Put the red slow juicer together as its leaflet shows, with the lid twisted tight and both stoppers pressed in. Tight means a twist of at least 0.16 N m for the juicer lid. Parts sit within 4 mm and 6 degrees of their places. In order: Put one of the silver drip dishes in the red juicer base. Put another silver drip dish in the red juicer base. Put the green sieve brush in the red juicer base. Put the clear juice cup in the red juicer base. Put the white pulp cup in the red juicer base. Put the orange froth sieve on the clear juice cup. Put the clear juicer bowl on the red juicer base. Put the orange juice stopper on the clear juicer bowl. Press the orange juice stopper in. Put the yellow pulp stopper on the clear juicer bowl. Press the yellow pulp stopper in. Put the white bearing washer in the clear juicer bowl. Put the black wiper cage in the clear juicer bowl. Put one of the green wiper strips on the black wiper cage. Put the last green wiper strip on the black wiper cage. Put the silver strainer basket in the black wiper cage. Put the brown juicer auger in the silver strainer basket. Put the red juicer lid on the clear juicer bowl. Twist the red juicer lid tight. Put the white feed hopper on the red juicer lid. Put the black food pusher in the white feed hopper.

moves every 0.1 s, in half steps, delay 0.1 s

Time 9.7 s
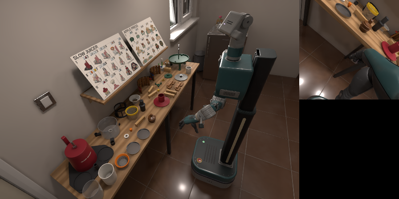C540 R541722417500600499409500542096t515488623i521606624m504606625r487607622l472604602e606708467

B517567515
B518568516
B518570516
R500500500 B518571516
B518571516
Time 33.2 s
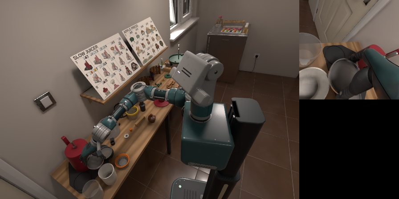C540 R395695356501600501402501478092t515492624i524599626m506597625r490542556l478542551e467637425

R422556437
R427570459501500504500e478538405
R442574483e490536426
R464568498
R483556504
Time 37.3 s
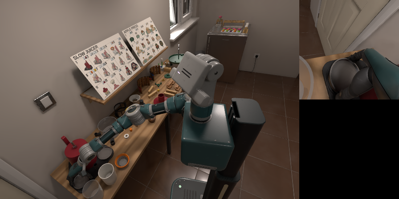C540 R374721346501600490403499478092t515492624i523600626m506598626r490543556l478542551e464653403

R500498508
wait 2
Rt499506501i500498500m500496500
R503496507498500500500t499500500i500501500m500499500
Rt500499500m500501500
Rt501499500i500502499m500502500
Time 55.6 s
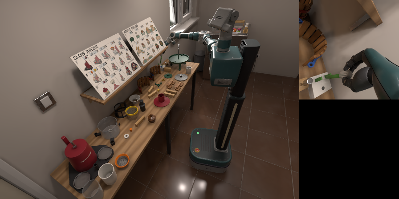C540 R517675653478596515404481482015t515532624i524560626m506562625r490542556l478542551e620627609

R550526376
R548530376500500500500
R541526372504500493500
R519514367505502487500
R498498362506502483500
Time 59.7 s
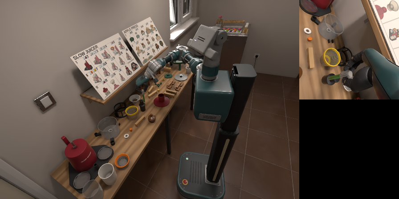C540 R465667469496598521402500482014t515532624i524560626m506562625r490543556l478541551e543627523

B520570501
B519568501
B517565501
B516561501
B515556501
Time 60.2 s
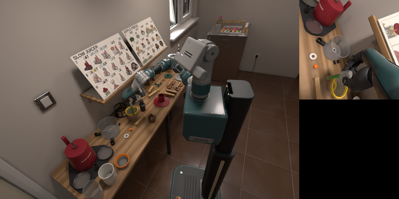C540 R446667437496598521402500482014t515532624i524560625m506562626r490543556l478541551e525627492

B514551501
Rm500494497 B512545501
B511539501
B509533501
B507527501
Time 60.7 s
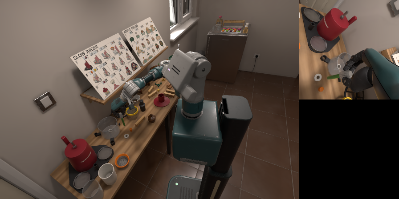C540 R434667416496598521402500481014t515532624i524559625m506562625r490543556l478541551e513627472

B505519500
B503512500
hold
hold
hold
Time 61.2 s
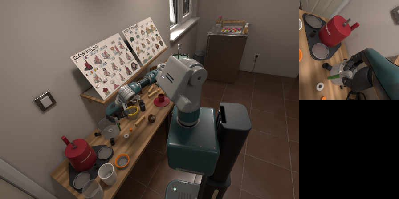C540 R430667409496598521402500481014t515532624i524559625m506562625r490543556l478541551e510627467

R494500488 B500501500
R485500476
R477500466498498500500
R470502459
R461502446496498499500
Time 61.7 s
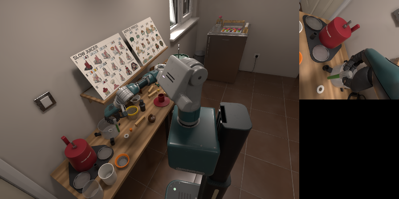C540 R426667405496598520402500481014t515532624i524559625m506562625r490543556l478541551e502627465

R448504431496496499500
R435504416496496499500
R428506408494496499500e402502441
R425506403494496499500e404500434
R427508406494496499500e415506432
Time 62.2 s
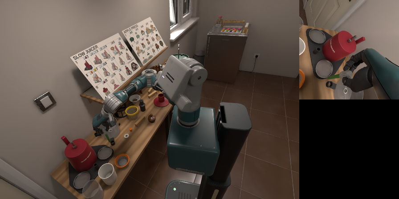C540 R411669386497599516403501478014t515532624i524559625m506562625r490543556l478541551e479628451

R430510411494496499500e423510430
R434516418494496501500e434510430
R449524433496496501500
R465526453496496501500
R481528475
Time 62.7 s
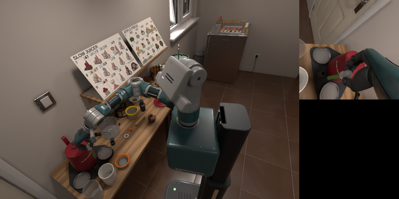C540 R395673365498599511403501474014t515532624i524559625m506562625r490543556l478541551e464631436

R492528488498498500500t503514496i498492497
R499518494
hold
R501498496500500502500
hold
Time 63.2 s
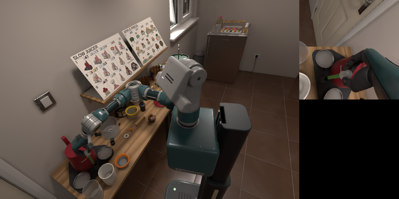C540 R393678363499599510404502473014t516532624i524560625m506562625r490543556l478541551e463633435

hold
R502504498504500501500
R505508497506500501500
R505510495506500501500
R505510497
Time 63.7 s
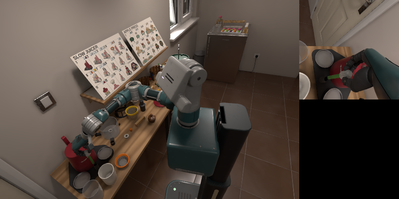C540 R393678363498599512404501473014t516532624i524560625m506562625r490543556l478541551e463634434

R502512498
R502512498
R502512498
R503512497
R500512498
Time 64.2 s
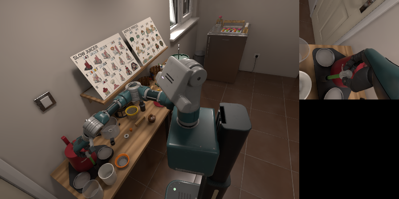C540 R394682363498599513404501473014t516532624i524560625m506562625r490543556l478541551e463635434

R500512498
R500510498
R503510497
R502510498
R502512498
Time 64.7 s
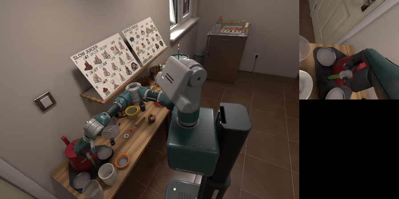C540 R394685363498599513404501473014t516532624i524560625m506562625r490543556l478541551e463637434

R500512498
R501512496
R503512497
R502510498
R502510498
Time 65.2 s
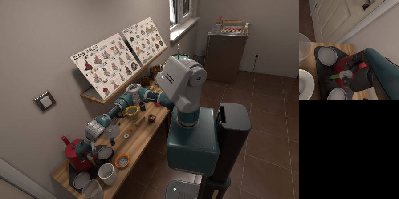C540 R394688363498599513404501473014t516532624i524560625m506562625r490543556l478541551e463639434

R500510498
R501512496
R503512497
R503512497
R502512498e500498500
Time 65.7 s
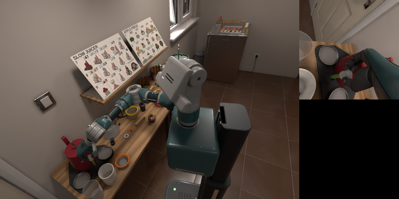C540 R394691363498599513404501473014t516532624i524560625m506562625r490543556l478541551e464641434

R500510498
R500510498
R502512498
R502512498
R502510498
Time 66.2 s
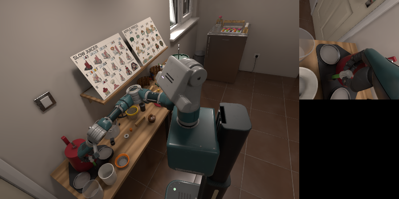C540 R394694363498599513404501473014t516532624i524560625m506562625r490543556l478541551e464641434

R500510498
R500506498
R502498498
Rt501515495m500495498
hold
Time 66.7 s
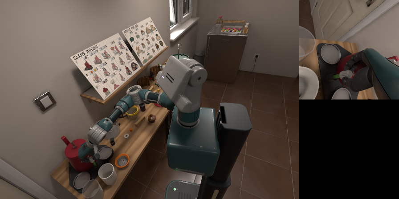C540 R394695363498599513404501473014t516531624i524560625m506562625r490543556l478541551e464642434

R500500498
hold
hold
R502498498t502511497i498493498m500495499
Rt501504499i499497499m500498499
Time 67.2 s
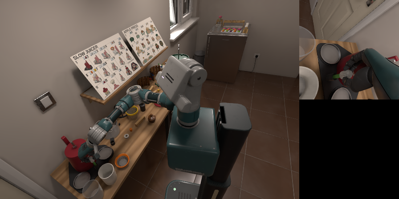C540 R394695363498599513404501473014t515532624i524560625m507562625r490543556l478541551e464642434

Rt500499500i500501500m500501500
R500498498t500499500
R501496496t500499500i500502500m500502500
Rt500498500i500502500m500502500
Rt500495500i500506500m500505500r500499501l500500501
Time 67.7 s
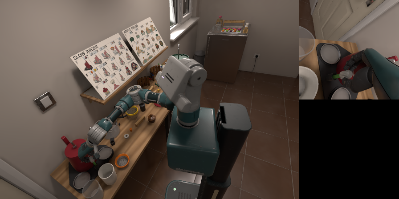C540 R394695363498599513404501473019t515529624i524562626m507565625r490543556l478541551e464641434

Rt500494500i500508500m500507500r500498504l500499504
Rt500495500m500505500l501497504
Rr500499506l501499504
Rr500499505l500500503
Ri499501500r500500504l500500503
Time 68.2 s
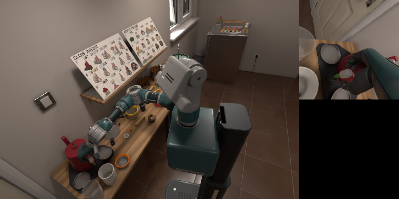C540 R394695363498599513404501473033t515523624i524570626m507571625r490540563l478540556e464641434

R502500500r500500502
R502502500r500500502l501500502
hold
Rl501500501
hold
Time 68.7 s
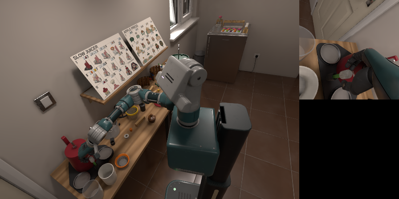C540 R394695363498599513404501473033t515523624i523571626m507571625r490540566l479539559e464642434

hold
hold
R500480498
R501462494500502500500t500497500i500502500m500503500
R504452472496508501500t500492500i500508500m500508500
R511460443494514501500t500498500i500502500m500502500
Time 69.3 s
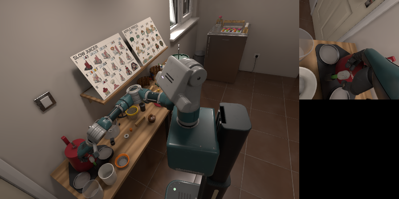C540 R394690363498599513403501474036t515521624i523572626m507573625r490540566l479539559e463639433

R517480407492518500500t500495500i500505500m500505500
R520502384492520498500t500491500i500509500m500509500e455510418
R521520378490520498500t500485500i500515500m500514500e457516408
R521526388492520500500t500483500i500517500m500516500
R520532412492516500500t500482500i500517500m500517500
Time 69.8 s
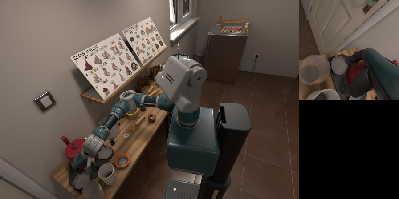C540 R398689338500600505400501490066t515507625i523588626m507587625r490540566l479539559e453642414

R514532436494512501500t500485499m500515500
R508532463496510501500i500507499
R504528480496508501500
R504518493498504500500
hold
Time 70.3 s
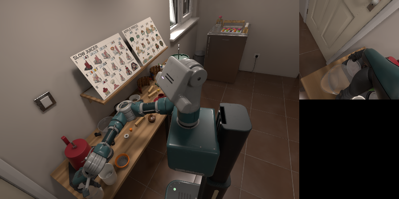C540 R400697325500600500400500500096t515489623i524604625m507605626r490540566l479539559e452648405

hold
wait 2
R505510503
R509520506
R509528506
R506524501
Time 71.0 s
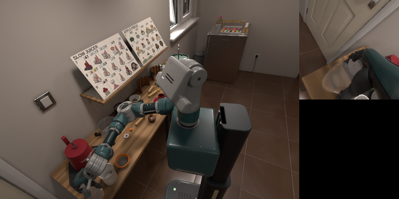C540 R401699326500600500400500500096t515489623i524604625m507605626r490540566l479539559e453650406

R502520498
R502516498
R502510498
hold
hold
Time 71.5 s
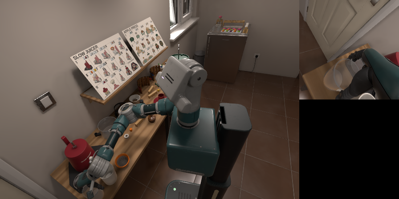C540 R402704326500600500400500500096t515489623i524604625m507605626r490540566l479539559e453652406

hold
Rt500508501i500493501m500496500
hold
Ri500494500m500496499
Rt500504500i500496500m500496500
Rt500504500i500496500m500495500
Rt500504500i500496500m500494500
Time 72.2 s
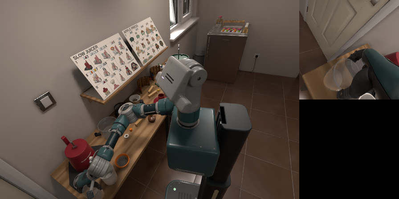C540 R402704327500600500400500500083t515499624i524595626m507598625r490540566l479539559e453652406

Rt500499500i500501500m500495500
Rm500495500
Rt500505500i500498500m500499500
Rt501514501i500493501m500497500r500500498l500500499
Rt501520501i500490501m500493500r500500497l500500497
Rt501519501m500491500l501500497
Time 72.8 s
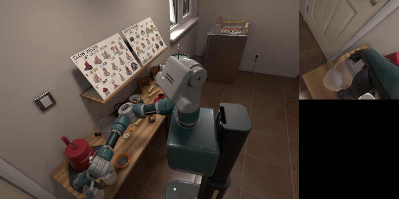C540 R402704327500600500400500500080t515500624i524595626m507595625r490540565l479539558e453652406

Ri499490501m500490500r500500497
Rr500500497l501501498
Rt500518500l500500498
Rr500500497l500500498
Rl500500498
R502492498
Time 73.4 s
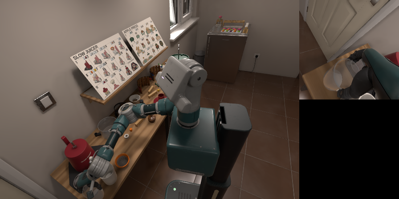C540 R402704327500600500400500500078t515501624i524594626m507594625r490540560l479540554e453652406

R502482498r500501498l500501498e497486503
R496468501498502502500e495478505
R484460509498504502500
R462454524500508500500r500501499l500501499
R439456544500510500500
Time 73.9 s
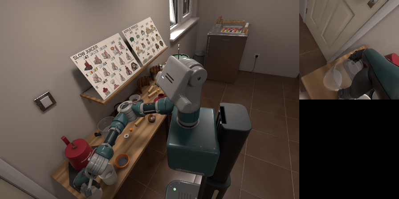C540 R399697328500600499400500502078t515501624i524594626m507594625r490541557l478541552e452647407

R419460558502512500500
R411470568502512500500r499501499
R418484564502512500500e497482503
R435502553500512502500e498488502
R458516534500510502500e499500496
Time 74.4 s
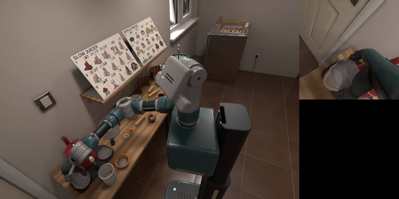C540 R379690343500600500401500512078t514501624i524594626m507594625r490542556l478542551e452642409

R480526514
R496524501502502500500
R502514498
hold
hold
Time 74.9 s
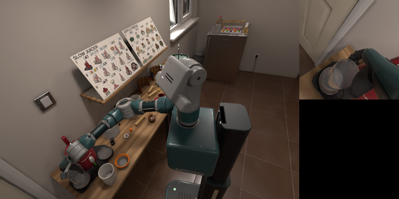C540 R375695346500600501401500516078t514501624i524594626m507594625r489542556l478542551e452644408

hold
R502500498
R502504498500500502500
R502508498
R502510498
R502510498
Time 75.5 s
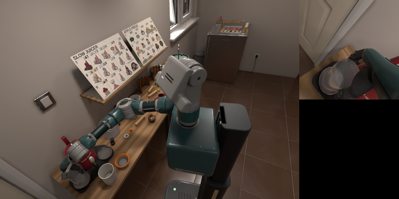C540 R375696346499600501401499516078t514501624i524594626m507594625r489542556l478542551e452645408

R502510498
R500510498
R500510498
R503512497t502519500r500501500
R502510498
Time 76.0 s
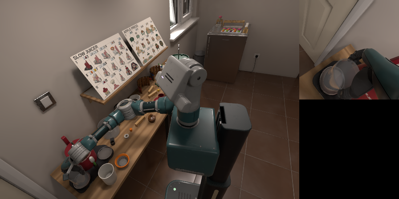C540 R375699346499600501401499516078t514501624i524594626m507594625r489542556l478542551e452647408

R502508498
hold
hold
R502500498
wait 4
Rt500518500
Rt500511501i500494501m500494500
R502498498t500502500i500499500m500499500
Rt500499500i500501500m500501500
R500496498t500499500i500502500m500502500
Rt500499500i500502500m500502500
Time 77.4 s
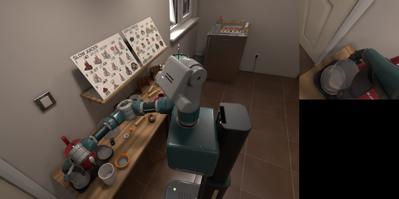C540 R375700346499600501401499516082t515499624i524596626m507595625r490543556l478542551e452647408

Rt500498500i500502500m500503500
R502498498t500493500i500504500m500506500r500499502l500499502
Ri500505500r500497504l500499503
Rr501497504l501497504
Rr500499505l501499505
